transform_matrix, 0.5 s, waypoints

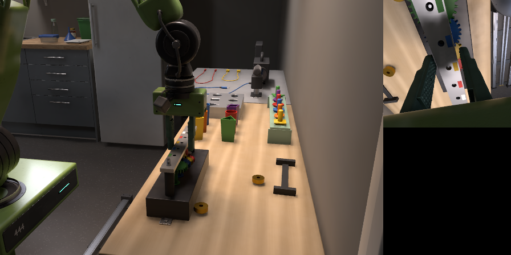R 545 57 99, 1 0 -100, -100 -1 -1, 36. Base. Camera 718 -699 426, -18 93 -33, 98 19 0
matrix: 0.005 -1.000 0.005 0.545 -1.000 -0.005 -0.001 0.057 0.001 -0.005 -1.000 0.099; gripper: 0.036
base: 0.000 0.000 0.000

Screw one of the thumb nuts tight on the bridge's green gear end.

matrix: 0.414 -0.910 -0.003 0.561 -0.910 -0.414 0.011 0.036 -0.011 -0.002 -1.000 0.136
